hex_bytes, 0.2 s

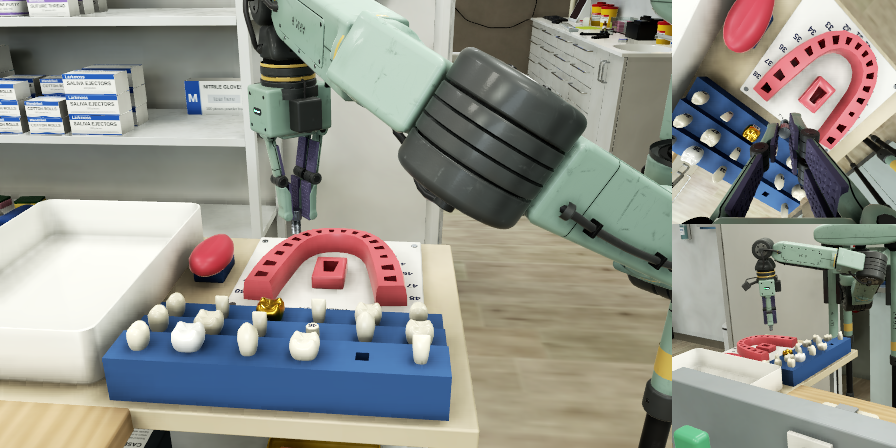R -55 267 712, 1 100 -1, 84 0 55, 12. Base. Camera 402, -1 38 92, 100 1 0

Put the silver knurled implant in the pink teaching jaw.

A118798AE7F980C652F22800800800
